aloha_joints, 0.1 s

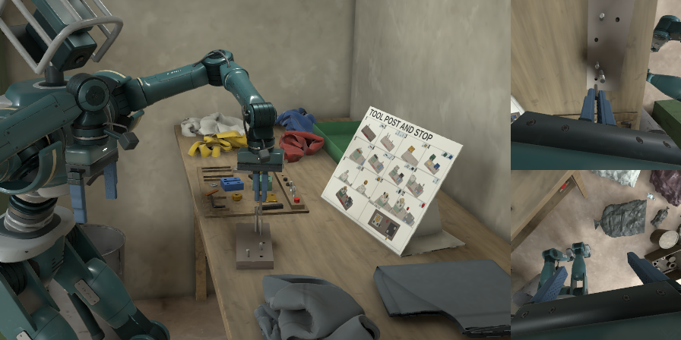R joints 134 81 -101 127 -64 112 -129, 290 -331 1059, 0 0 -100, 0 -100 0, 110. L joints 109 36 -114 97 -76 77 -27, 478 162 909, 0 1 -100, -99 -11 0, 6. Torso joints 330. Base. Camera 857 -1369 1519, -24 92 -32, 97 25 0
[1.905, 0.622, -1.984, 1.697, -1.327, 1.337, -0.470, 0.06, 2.338, 1.419, -1.754, 2.222, -1.111, 1.948, -2.260, 1.00, 0.330, 0.000, 0.000, 0.000]

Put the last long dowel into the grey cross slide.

[1.859, 0.614, -1.999, 1.698, -1.368, 1.288, -0.457, 0.00, 2.338, 1.419, -1.754, 2.222, -1.111, 1.947, -2.260, 1.00, 0.330, 0.000, 0.000, 0.000]
